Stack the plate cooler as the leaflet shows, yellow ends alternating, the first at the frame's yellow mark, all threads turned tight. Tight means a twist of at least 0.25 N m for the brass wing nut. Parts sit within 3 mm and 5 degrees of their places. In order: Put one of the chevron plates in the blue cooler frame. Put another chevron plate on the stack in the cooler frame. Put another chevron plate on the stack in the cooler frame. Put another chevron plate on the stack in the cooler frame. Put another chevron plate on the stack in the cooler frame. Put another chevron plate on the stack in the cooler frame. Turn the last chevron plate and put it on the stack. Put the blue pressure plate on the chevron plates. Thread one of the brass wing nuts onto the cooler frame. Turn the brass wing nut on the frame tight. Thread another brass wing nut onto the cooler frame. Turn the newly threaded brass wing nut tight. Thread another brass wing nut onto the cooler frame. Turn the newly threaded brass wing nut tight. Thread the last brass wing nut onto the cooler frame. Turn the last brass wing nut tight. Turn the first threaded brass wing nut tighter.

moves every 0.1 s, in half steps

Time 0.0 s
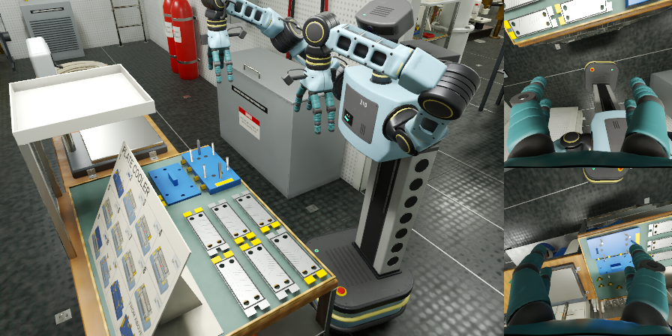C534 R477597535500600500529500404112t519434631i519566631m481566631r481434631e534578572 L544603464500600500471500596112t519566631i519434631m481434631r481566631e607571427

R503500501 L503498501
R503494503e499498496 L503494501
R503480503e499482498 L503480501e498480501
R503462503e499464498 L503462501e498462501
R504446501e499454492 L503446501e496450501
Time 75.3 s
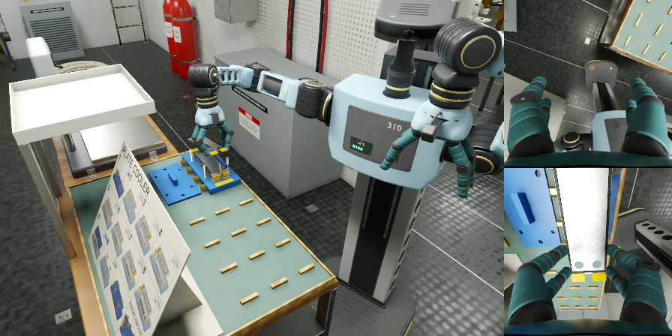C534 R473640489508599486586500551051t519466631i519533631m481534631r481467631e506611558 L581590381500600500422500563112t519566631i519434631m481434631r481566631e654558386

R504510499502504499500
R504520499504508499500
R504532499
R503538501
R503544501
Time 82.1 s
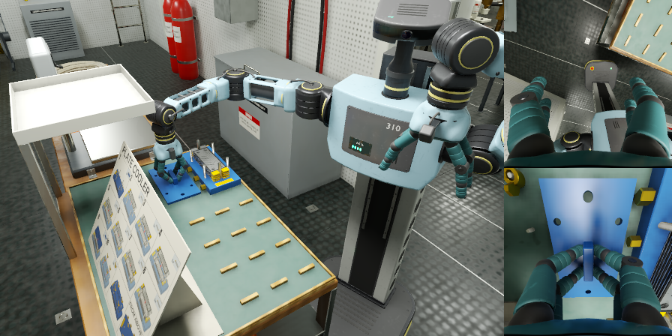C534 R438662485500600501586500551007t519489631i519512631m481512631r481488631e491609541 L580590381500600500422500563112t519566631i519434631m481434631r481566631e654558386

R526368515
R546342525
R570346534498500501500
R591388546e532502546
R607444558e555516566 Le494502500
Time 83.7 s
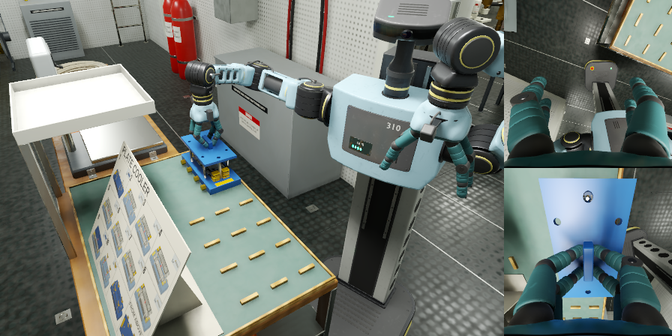C534 R466641500500600500586500551007t519489631i519512631m481512631r481488631e509610560 L581590381500600500422500563112t519566631i519434631m481434631r481566631e654558386

R502502499503496497500
R502510499
R502512499
R504514501500500500500
R506514500
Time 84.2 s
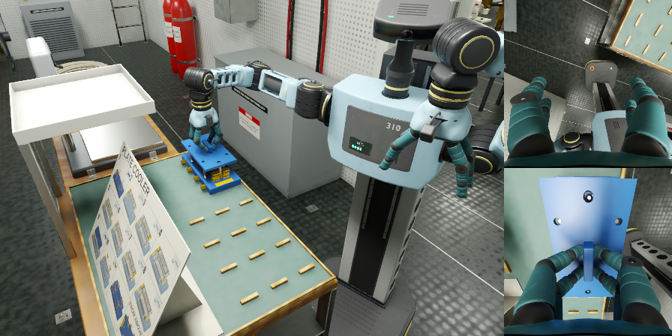C534 R466645500502600501585498552007t519489631i519512631m481512631r481488631e509610560 L581590381500600500422500563112t519566631i519434631m481434631r481566631e654558386

R506516500
R504516501
R504514501
R504508501
R504502501
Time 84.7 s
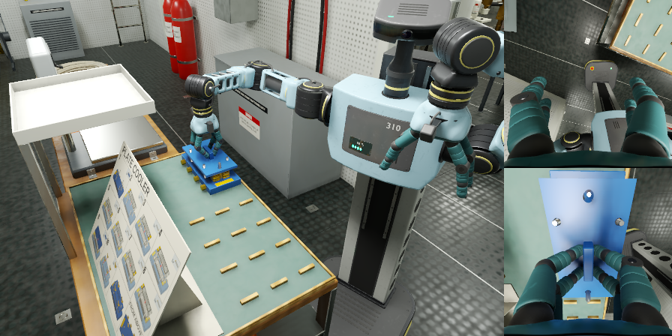C534 R466651500502600501585498552007t519489631i519512631m481512631r481488631e510609561 L581590381500600500422500563112t519566631i519434631m481434631r481566631e654558386

R504498501
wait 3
Rt499521489r500530481
R504498499t500516492i500474486m500474486r500524487
Rt500506498i500491497m500491497r500509497
Rt500499500i500501500m500501500r500499500
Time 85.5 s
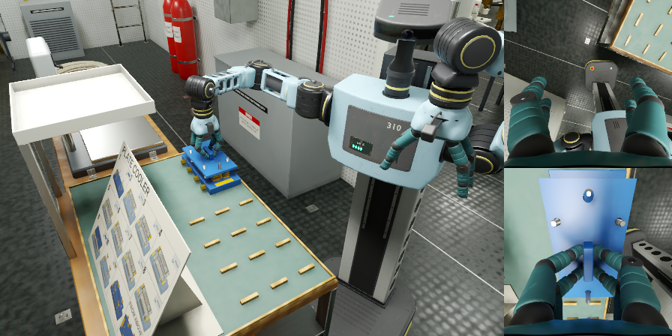C534 R466651500501600501586498552009t519488631i519513631m481513632r481488631e510609561 L581590381500600500422500563112t519566631i519434631m481434631r481566631e654558386

Rt500497500i500503500m500503500r500497500
Rt500495500i500505500m500505500r500495500
Rt500491499i500509499m500509499r500490499
Rt500492500i500507499r500492500
Rt500495500m500505499r500495500
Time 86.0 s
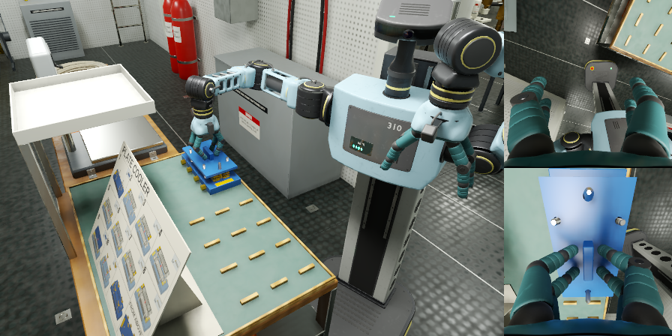C534 R466651500501600501585498552027t519478631i519522631m481522631r481478631e510609561 L581590381500600500422500563112t519566631i519434631m481434631r481566631e654558386

R503494501i500501500
R503474501500496500500
R503452501500484500500
R505444503499452503500
R506450504499420503500
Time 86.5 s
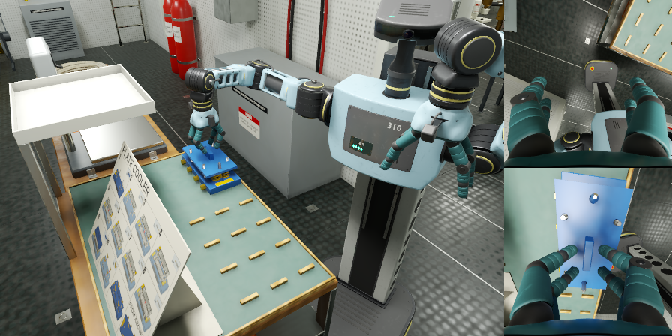C534 R467644500501600501576499565028t519478631i519522631m481523631r481478631e509609560 L581590381500600500422500563112t519566631i519434631m481434631r481566631e654558386

R509460510499396503500m500499500e506486504 Le500500500
R513466513498386501500e516476510
R518474517498384501500e523468513
R523482520500384500500e531464517
R528490522500388500500e538466521
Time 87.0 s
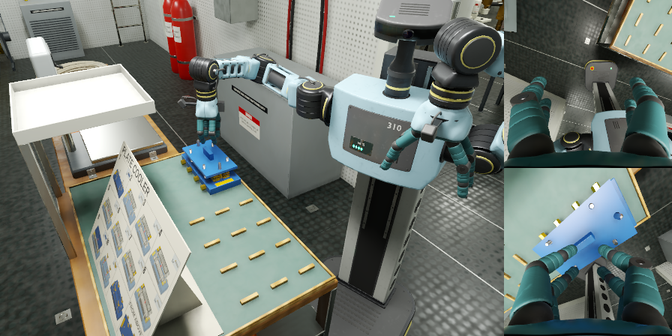C534 R470639504500600500502500600028t519478631i519522631m481522631r481478631e513604563 L581590381500600500422500563112t519566631i519434631m481434631r481566631e654558386

R533498523500396500500e538480519
R525500517500428500500
R514500510500462500500
hold
hold
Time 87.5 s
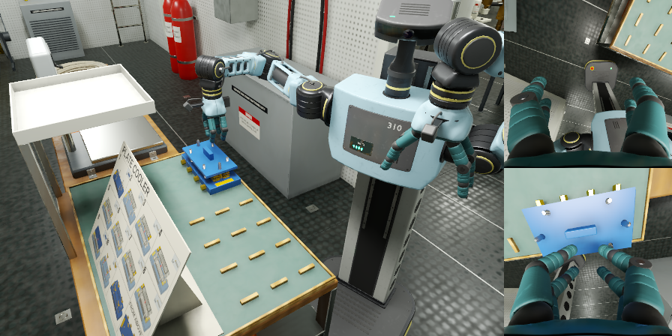C534 R473639506500600500463500593028t519478631i519522631m481522631r481478631e518602565 L581590381500600500422500563112t519566631i519434631m481434631r481566631e654558386

hold
hold
B499497502
B496487507
B491473515
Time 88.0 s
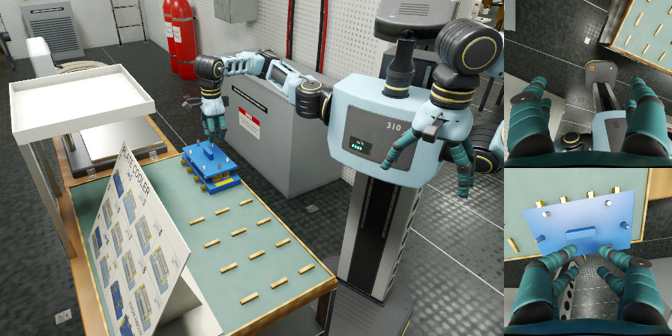C534 R471638506499600500462499592028t519478631i519522631m481522631r481478631e516602566 L581590382500600501422499562112t519566631i519434631m481434631r481566631e654558388

B487460522
B484451527
B483446530
B483445531
B484448529
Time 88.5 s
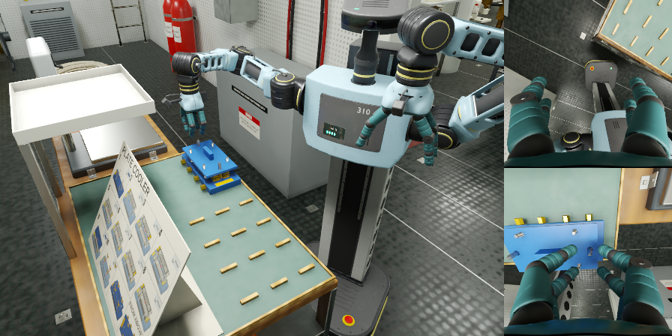C534 R452639517500600500452500588028t519478631i519522631m481522631r481478631e493602579 L574590406500600500416500554112t519566631i519434631m481434631r481566631e647558415

B486455525
B489466519
B493480511
B497491505
B495490507
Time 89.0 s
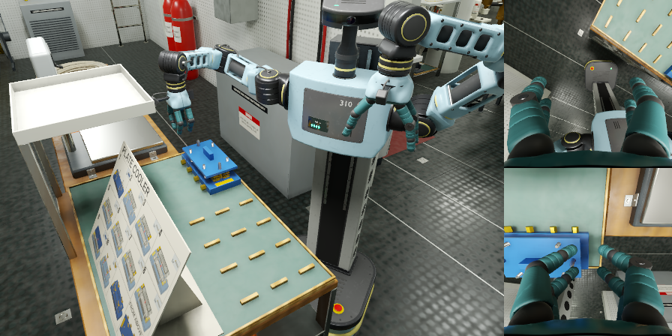C534 R443639521500600500448500585028t519478631i519522631m481522631r481478631e478602586 L571590415500600500413500549112t519566631i519434631m481434631r481566631e643558431

B488479514
B481465521
B476454526
B473448530
B473447532
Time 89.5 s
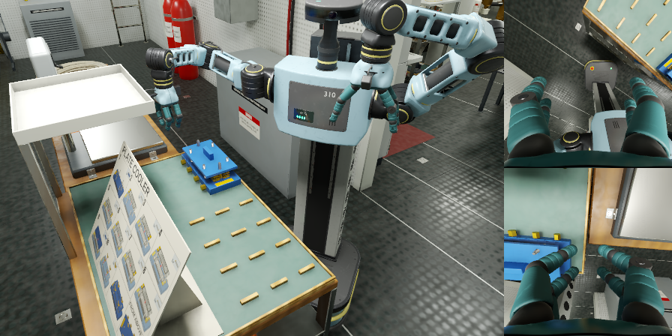C534 R430639529500600499440500580028t519478631i519522631m481522631r481478631e461602596 L566589436500600500409500541112t519566631i519434631m481434631r481566631e637558455

B475450530
B478457526
B482467520
R506498498 B489480513
hold
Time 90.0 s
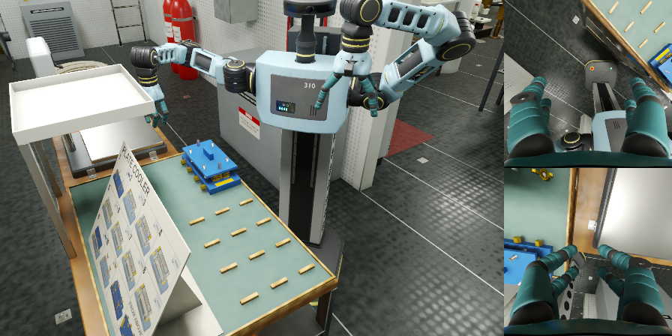C534 R418639534500600500434500576028t519478631i519522631m481522631r481478631e442602604 L561589452500600500406500534112t519566631i519434631m481434631r481566631e630558479

hold
hold
hold
hold
hold
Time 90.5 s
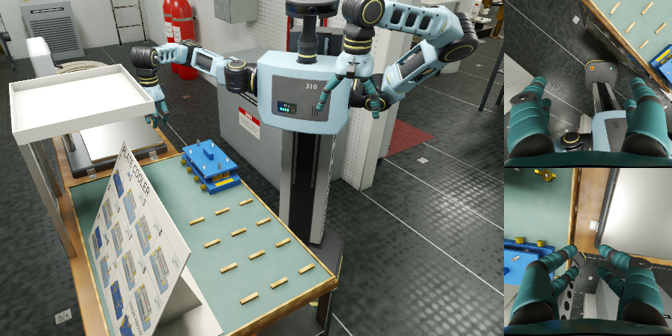C534 R419639533500600500434500576028t519478631i519522631m481522631r481478631e442602604 L562590451500600500406500534112t519566631i519434631m481434631r481566631e629558479

hold
hold
R514514472t500502500i500498500m500499500r500502500
R524532446t500505500i500495500m500496500r500504500
R537554412500496500500r500504500
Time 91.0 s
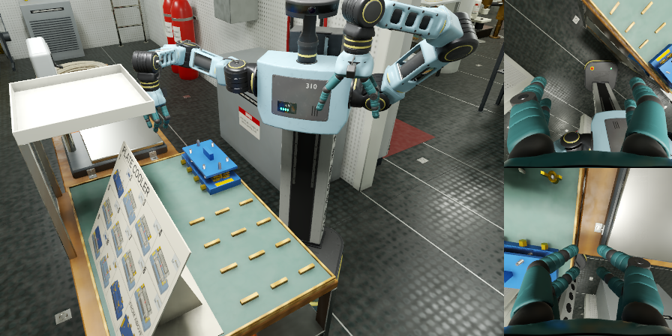C534 R421642528500600500434500575022t519481631i519519631m481520631r481480631e439602602 L562590451500600500406500534112t519566631i519434631m481434631r481566631e629558479

R544568389500488500500t500505500i500495500m500496500r500504500
R548574371498460501500m500496500r500504500
R548576362498430501500t500504499i500493498m500494498r500507498
R539570355498406501500t500501500i500499500m500498500r500502500
R527560350498392501500t500505499i500493498m500494498r500507498
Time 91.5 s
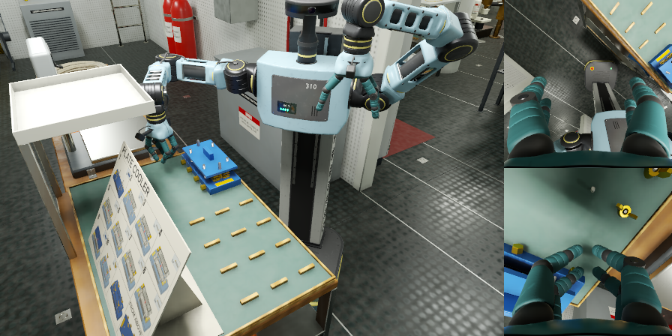C534 R428656503500600501413499549012t519486630i519513630m481514630r481486630e426607578 L562590451500600500406500534112t519566631i519434631m481434631r481566631e629558479

R506544344498386501500t500499501i500502501m500502501r500498501
R483528344498384501500i500502501m500501501r500499501e490536346
R447508355496384501500e503524362
R413494375496390501500
R384482414496418501500
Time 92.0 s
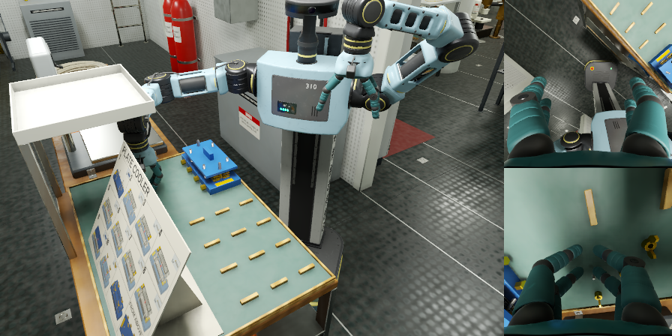C534 R419662469501600501408501462014t519485631i519515631m481515631r481485631e423614547 L562590451500600500406500534112t519566631i519434631m481434631r481566631e629558479

R371478452497450503500
R382480480497476503500
R405484493
R436492498
R458498501
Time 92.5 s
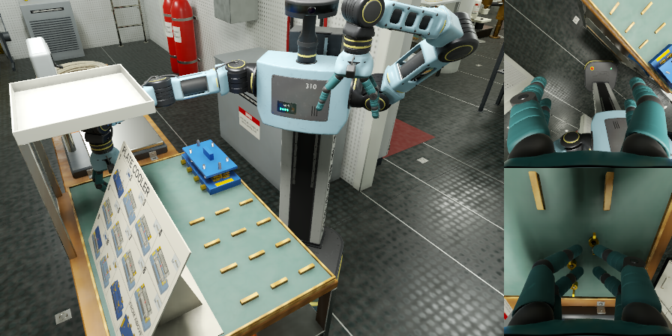C534 R398659464501600500415501448014t519485631i519515631m481515631r481485631e426613535 L562590451500600500406500534112t519566631i519434631m481434631r481566631e629558479

R477500501
hold
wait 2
R503498501
hold
R510502491500498500500
